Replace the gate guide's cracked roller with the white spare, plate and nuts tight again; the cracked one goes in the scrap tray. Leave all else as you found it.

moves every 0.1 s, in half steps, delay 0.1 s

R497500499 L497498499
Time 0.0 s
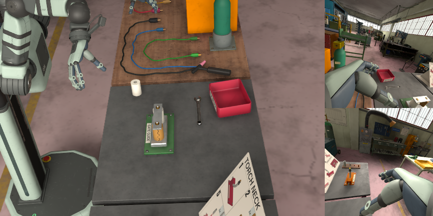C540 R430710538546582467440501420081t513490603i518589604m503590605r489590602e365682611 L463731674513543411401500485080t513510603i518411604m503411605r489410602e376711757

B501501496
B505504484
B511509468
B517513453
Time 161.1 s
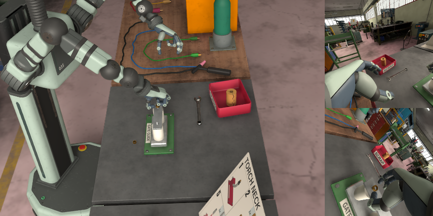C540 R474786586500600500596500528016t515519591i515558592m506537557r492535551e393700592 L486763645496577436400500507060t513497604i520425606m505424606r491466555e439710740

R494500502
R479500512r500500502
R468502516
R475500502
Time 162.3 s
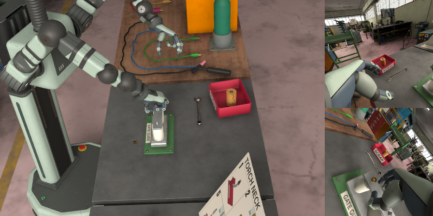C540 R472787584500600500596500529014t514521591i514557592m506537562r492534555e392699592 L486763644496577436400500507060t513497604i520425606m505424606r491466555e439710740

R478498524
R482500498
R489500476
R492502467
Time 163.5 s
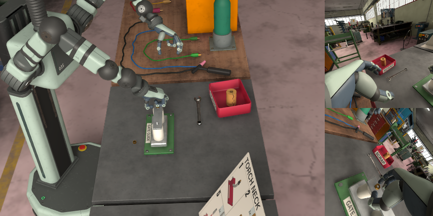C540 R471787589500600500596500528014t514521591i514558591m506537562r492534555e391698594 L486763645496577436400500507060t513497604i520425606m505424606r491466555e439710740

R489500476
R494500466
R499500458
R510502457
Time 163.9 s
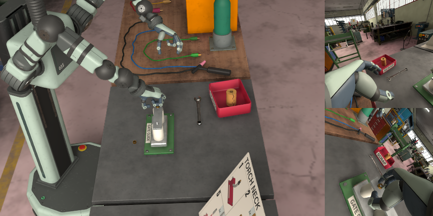C540 R470786587500600500595500530016t514521591i515562593m506537562r492534555e391698591 L486763646496576436400500507060t513497604i520425606m505424606r491466555e439710740

R517504479
R513500513
R502496539
R486496540
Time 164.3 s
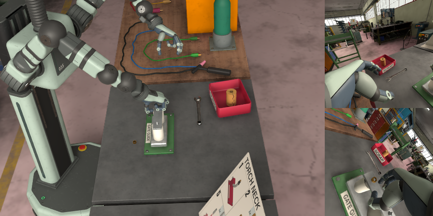C540 R472787584500600500596500528014t514521591i514558591m506537562r492534555e393699592 L486763644496577436400500507060t513497604i520425606m505424606r491466555e439710740

R477498527
R482500498
R489500476
R494500466
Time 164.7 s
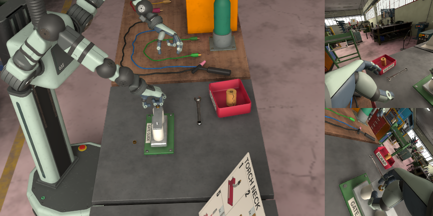C540 R470787588500600500596500529014t514521591i514558592m506537562r492534555e391698593 L486763645496577436400500507060t513497604i520425606m505424606r491466555e439710740

R497500456
R510502457
R517504475
R513502513
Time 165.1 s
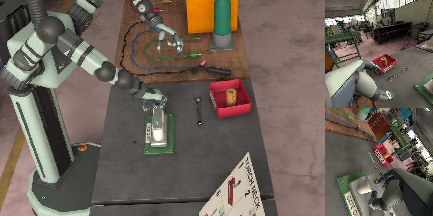C540 R471787582500600500596500529014t514521591i514559592m506537562r492534555e392700590 L486763645496577436400500507060t513497604i520425606m505424606r491466555e439710740

R502496539
R487496542
R479498526
R482500498
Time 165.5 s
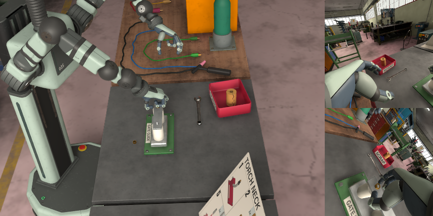C540 R471787589500600500596500529014t514521591i514558591m506537562r492534555e392698594 L486763645496577436400500507060t513497604i520425606m505424606r491466555e439710740

R491500475
R494500466
R496500457
R509502458
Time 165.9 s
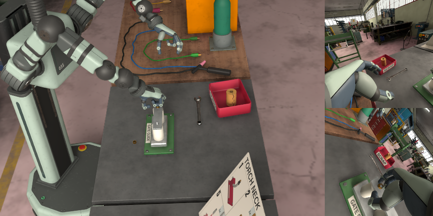C540 R470787587500600500595500530016t514521591i515562593m506537562r492534555e391698591 L486763646496576436400500507060t513497604i520425606m505424606r491466555e439710740

R517504479
R514500514
R502496539
R486496540
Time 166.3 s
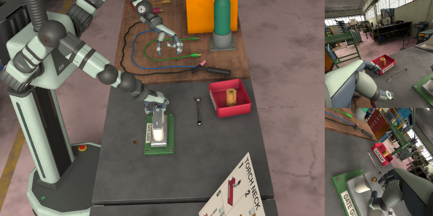C540 R472788584500600500596500528014t514521591i514558591m506537562r492534555e393699592 L486763644496577436400500507060t513497604i520425606m505424606r491466555e439710740

R478498524
R482500498
R489500476
R494500466
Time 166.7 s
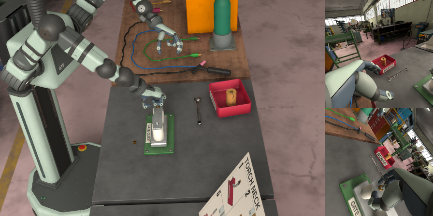C540 R469787588500600500596500529014t514521591i514558592m506537562r492534555e391698593 L486763645496577436400500507060t513497604i520425606m505424606r491466555e439710740

R499500458
R510500457
R517504472
R512502511i500497499
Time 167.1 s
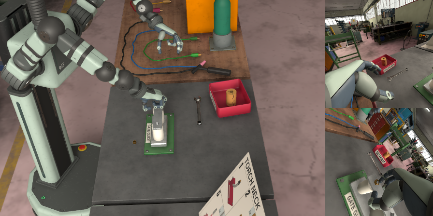C540 R471787582500600500596500529014t514521591i514559592m506537562r492534555e392700589 L486763645496577436400500507060t513497604i520425606m505424606r491466555e439710740

R502498539i500499500
R487496542
R479498526i500501500
R482500498
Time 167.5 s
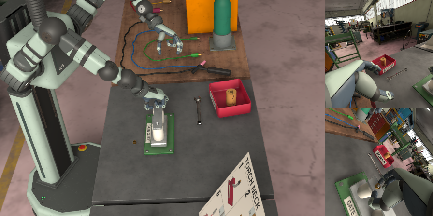C540 R471787589500600500596500529014t514521591i514557591m506537562r492534555e392698594 L486763645496577436400500507060t513497604i520425606m505424606r491466555e439710740

R489500476
R494500466
R499500458i499499500
R510500457i499497500
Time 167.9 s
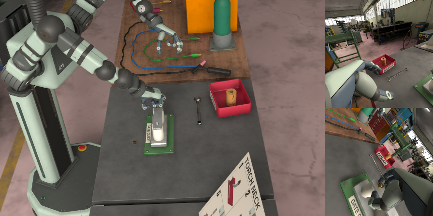C540 R469787587500600501595500530016t514521591i515562592m506537562r492534555e391698591 L486763646496576436400500507060t513497604i520425606m505424606r491466555e439710740

R516502477i499494499
R513500513
R505498537
R498496530i500501500
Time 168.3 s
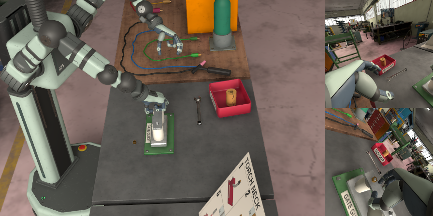C540 R472788584500600500596500528014t514521591i514557592m506537562r492534555e393700592 L486763644496577436400500507060t513497604i520425606m505424606r491466555e439710740

Ri500501500
R497500499
hold
R496500501
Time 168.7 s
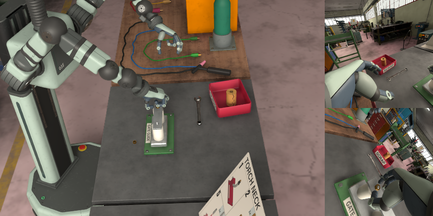C540 R472788587500600500596500528014t514521591i514558592m506537562r492534555e393699592 L486763645496577436400500507060t513497604i520425606m505424606r491466555e439710740

R486498512
R478498514
R482500498
R490500478
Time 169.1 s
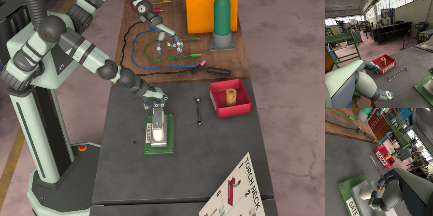C540 R470788589500600500596500529014t514521591i514558592m506537562r492534555e391698593 L486763645496577436400500507060t513497604i520425606m505424606r491466555e439710740

R494500466
R499500458i499499500
R510502460i499496499
R516502485i500493499
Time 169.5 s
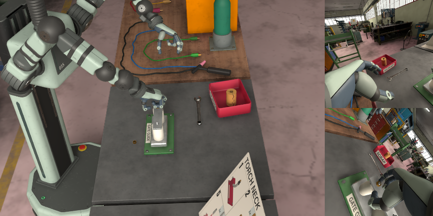C540 R470788583500600500596500529016t514521591i514561592m506537562r492534555e392699590 L486763645496577436400500507060t513497604i520425606m505424606r491466555e439710740

R514498517i500497499
R502498539i500499500
R487498538i500501500
R478498524
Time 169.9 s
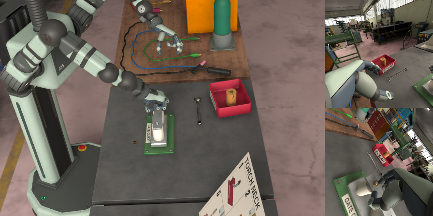C540 R472788587500600500596500529013t514521591i514557591m506537562r492534555e392699593 L486763645496577436400500507060t513497604i520425606m505424606r491466555e439710740

R482498498
R489500476
R494500466
R497500456
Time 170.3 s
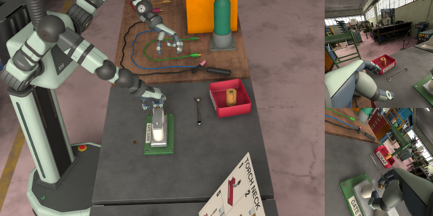C540 R469788588500600501596500530015t514521591i515560592m506537562r492534555e391698592 L486763645496577436400500507060t513497604i520425606m505424606r491466555e439710740

R509502458
R517504482i500494499
R514498517
R502496539i500499500
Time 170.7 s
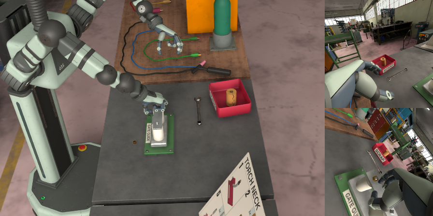C540 R472788582500600500596500528014t514521591i514558592m506537562r492534555e393700590 L486763644496577436400500507060t513497604i520425606m505424606r491466555e439710740

R486498540
R478500524i500501500
R482500498
R491498475
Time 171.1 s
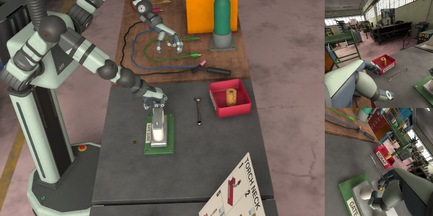C540 R470788589500600500596500529014t514521591i514557592m506537562r492534555e391698593 L486763645496577436400500507060t513497604i520425606m505424606r491466555e439710740

R494498466
R499500458
R510500460i499496499
R517502482
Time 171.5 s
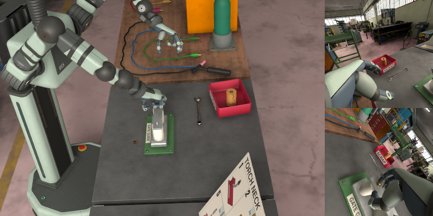C540 R470788583500600500596500529016t514521591i514562593m506537562r492534555e392699590 L486763646496576436400500507060t513497604i520425606m505424606r491466555e439710740

R513498516
R502498539
R488498539
R478498524i500501500
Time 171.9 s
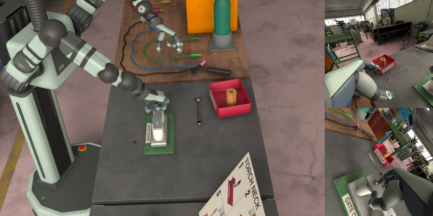C540 R472788587500600500596500529014t514521591i514557592m506537562r492534555e392699593 L486763645496577436400500507060t513497604i520425606m505424606r491466555e439710740

R482500498
R489500476
R493500464
R499500458i499499500
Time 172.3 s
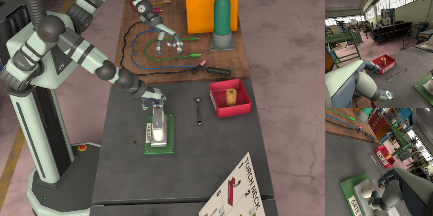C540 R469788588500600501596500530015t514521591i515560592m506537562r492534555e391698592 L486763645496577436400500507060t513497604i520425606m505424606r491466555e439710740

R510502460i499496499
R517502482i500493498
R513498516i500496499
R502498539i500499500
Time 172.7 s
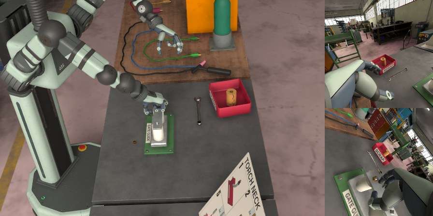C540 R472788582500600500596500528014t514521591i514557591m506537562r492534555e393700590 L486763644496577436400500507060t513497604i520425606m505424606r491466555e439710740

R486498540
R478498524
R482498498i500501500
R489500476
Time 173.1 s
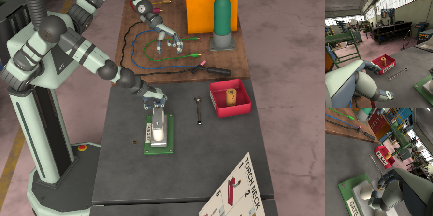C540 R470788589500600500596500528013t514521591i514557591m506537562r492534555e391698593 L486763645496577436400500507060t513497604i520425606m505424606r491466555e439710740

R494500466
R499500458
R512500456
R520502465i498496499
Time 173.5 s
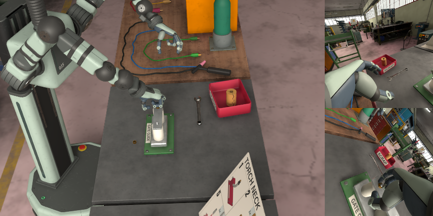C540 R470788585500600500595500530016t514521591i515563593m506537562r492534555e392699590 L486763646496576436400500506060t513497604i520425606m505424606r491466555e439710740

R513502506i499496499
R501498538
R486498545
R478498529
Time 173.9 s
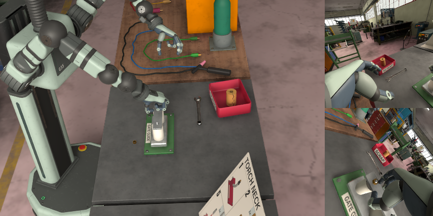C540 R472788586500600500596500528014t514521591i514557591m506537562r492534555e392699592 L486763644496577436400500507060t513497604i520425606m505424606r491466555e439710740

R482498498i500501500
R491500475
R493500464
R497500456
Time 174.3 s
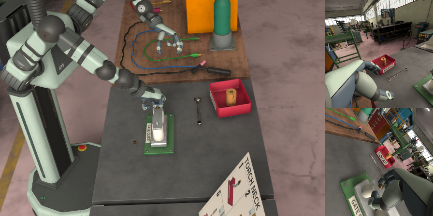C540 R469788588500600501595500530014t514521591i515559591m506537562r492534555e391698592 L486763645496577436400500507060t513497604i520425606m505424606r491466555e439710740

R510502457i499498500
R518504473i499494499
R517500511i500496500
R510498534i499498500
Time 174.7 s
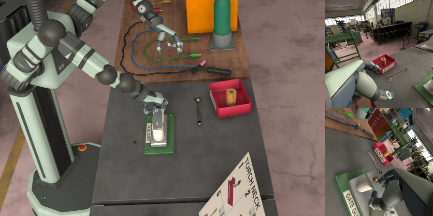C540 R472789582500600500596500528014t514521591i514558591m506537562r492534555e393700590 L486763644495577436400500507060t513497604i520425606m505424606r491466555e439710740

R504498531
Rt500502499
Ri500501500
hold
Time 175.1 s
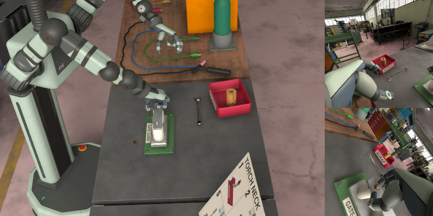C540 R473788587500600500596500528015t514519592i514557591m506537562r492534555e393700592 L486763645496577436400500507060t513497604i520425606m505424606r491466555e439710740

Rt499503498
Ri500501500
hold
Rt499503498
Ri500501501
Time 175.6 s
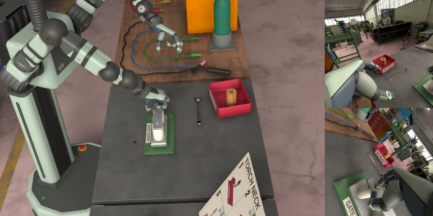C540 R473789586500600500596500528015t515520591i514558591m506537562r492534555e393700592 L486763645496577436400500507060t513497604i520425606m505424606r491466555e439710740

Rt499504498
R499498503
R494498506t498504498
R491496508
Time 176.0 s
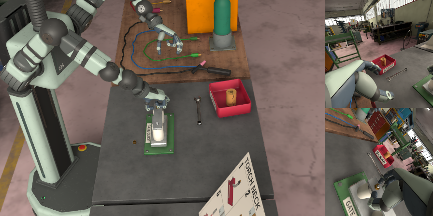C540 R473788587500600500596500528014t514521590i514558592m506537562r492534555e393700592 L486763645496577436400500507060t513497604i520425606m505424606r491466555e439710740

R488498508t499502499
R486498504t501499501
R485498503t501498501
R488498501
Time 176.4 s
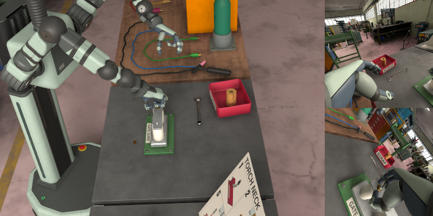C540 R471788588500600500596500528013t514523590i514558592m506537562r492534555e392698593 L486763645496577436400500507060t513497604i520425606m505424606r491466555e439710740

R494498494
R498498489i500499499
R500500486
R501500483
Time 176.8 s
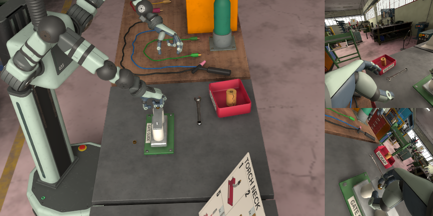C540 R470788588500600500596500529014t514522590i515559592m506537562r492534555e392698592 L486763645496577436400500507060t513497604i520425606m505424606r491466555e439710740

R500498481
R496498483
R493500486
R491500487i500497499
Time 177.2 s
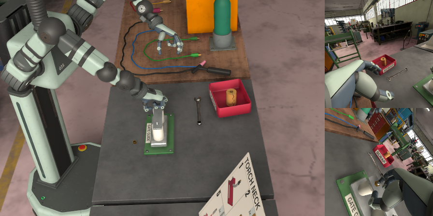C540 R471788585500600500596500529014t514522590i514560592m506537562r492534555e392699591 L486763645496577436400500507060t513497604i520425606m505424606r491466555e439710740

R491500487i500496499
R495502489i500495499
R503500493
R509498496i500499500
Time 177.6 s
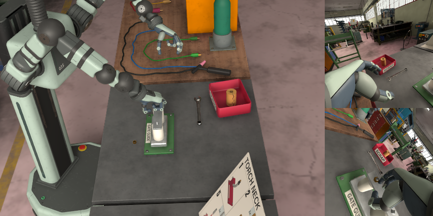C540 R470788582500600500596500528013t514521590i514556591m506537562r492534555e392699590 L486763645496577436400500507060t513497604i520425606m505424606r491466555e439710740

R510498501i500501500
R506500506i500502501
R504500509
R502498511
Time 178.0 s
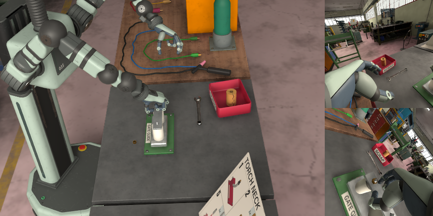C540 R472788583500600500596500528013t514521590i514557592m506537562r492534555e393700590 L486763645496577436400500507060t513497604i520425606m505424606r491466555e439710740

R502498511
R502498511
R502498511
R501500509
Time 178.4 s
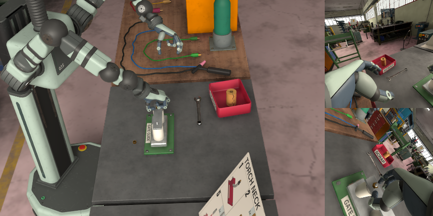C540 R473788586500600500596500528013t514521590i514558592m506537562r492534555e393700591 L486763645496577436400500507060t513497604i520425606m505424606r491466555e439710740

R501498504
hold
hold
R497500499
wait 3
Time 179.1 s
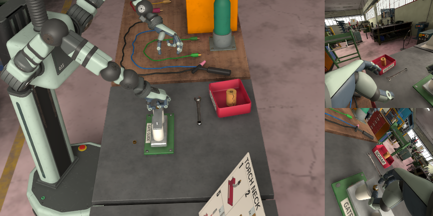C540 R474788587500600500596500528013t514521590i514558592m506537562r492534555e394700592 L486763645496577436400500507060t513497604i520425606m505424606r491466555e439710740

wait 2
R496498501500506500500i500499500
R494498502500512500500t500504501i500495500
R496498501500520500500
R496500501500526500500t501504500i501495500
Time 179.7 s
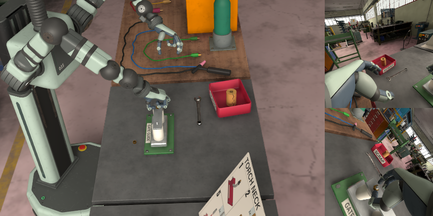C540 R473788587500600500598500520009t514524591i514554592m506537562r492534555e393699594 L486763645496577436400500507060t513497604i520425606m505424606r491466555e439710740

R497500499499522498500t501503500i501495500
R496500501500516500500i501495500
R497498499500508500500t500502500i500495500
Rt499497500i500495500
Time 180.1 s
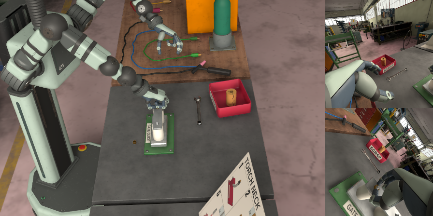C540 R473788587500600500600500508004t515526591i515549592m506537562r492534555e393698597 L486763645496577436400500507060t513497604i520425606m505424606r491466555e439710740

Rt500503498i500496498
Rt502512493i503488492m500499498r500500498
Rt503521488i505482485m500500497
Rt503521487i505481484r500500497
Rt503523486i505479483m500500497
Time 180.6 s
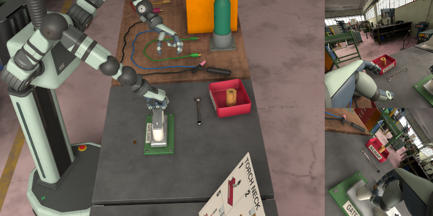C540 R474788587500600500600500508003t515527590i515548592m506537560r492534554e393698597 L486763645496577436400500507060t513497604i520425606m505424606r491466555e439710740

Rm500500497r500500498
Rr500500498
Ri505478482m500500497r500500498
R497500499500502500500
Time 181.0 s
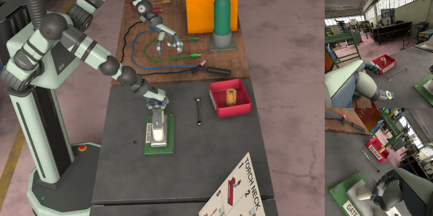C540 R473788587500600500600500508003t515527591i516548592m506537557r492534551e393698597 L486763645496577436400500507060t513497604i520425606m505424606r491466555e439710740

R497500499500506500500m500500498r500500498
R496500498500512500500
R496500498500518500500m500501498r500500498
R496500498500524500500
